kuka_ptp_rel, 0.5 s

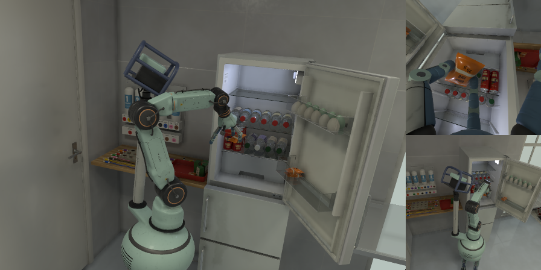R joints 7 -30 112 12 61 -104, 343 8 469, 55 12 -83, -10 99 7, 97, tips 0 -47 147, 97 56 127, -8 6 147. Torso joints 317. Base. Camera -637 -1032 925, 58 76 -31, 81 -59 7

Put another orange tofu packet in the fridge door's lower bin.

PTP_REL {A1 -0.04, A2 -0.01, A3 0.00, A4 -0.03, A5 -0.01, A6 0.05}
GRIP(94.0)
SET_base({forward 3.0, left 0.0, turn_left -1.84})
